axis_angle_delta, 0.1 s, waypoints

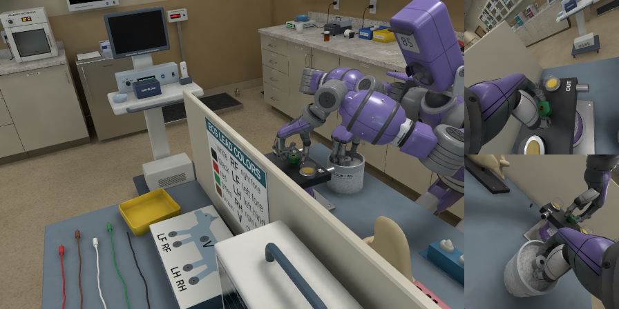R 441 -13 95, 1 -4 -100, 98 21 0, 25, tips 16 27 125, 25 67 126, 7 66 125, -10 43 56. L 627 -7 162, 0 0 -100, -67 74 0, 35, tips 15 -22 125, 23 -72 125, 6 -72 125, -10 -40 66. Base. Camera 1083 816 679, -28 -84 -47, -93 36 -10

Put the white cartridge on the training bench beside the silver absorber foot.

right position: 0.1 0.1 1.1; rotation: 0.33 -0.94 0.04 0.3; gripper: 3.4; thumb: 0.0 -0.6 0.0; index: 0.0 0.5 0.0; middle: 0.0 0.6 0.0; ring: 0.0 -0.1 0.1
left position: 0.0 0.0 0.0; rotation: -0.02 -0.22 0.98 0.5; gripper: 1.6; thumb: 0.0 -0.5 0.0; index: 0.0 0.5 0.0; middle: 0.0 0.5 0.0; ring: 0.0 0.0 0.0
base: 0.0 0.0 0.0
